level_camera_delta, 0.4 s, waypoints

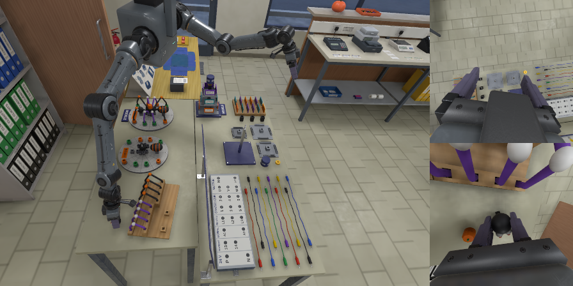R -377 1091 471, -3 98 -20, 27 -19 -95, 38. L 491 613 1147, 50 87 -6, -21 5 -98, 94. Base. Camera 1133, 6 73 68, 100 -8 0

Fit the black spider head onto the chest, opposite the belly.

R500483514500501500462 L500500500501500501500 B500500500
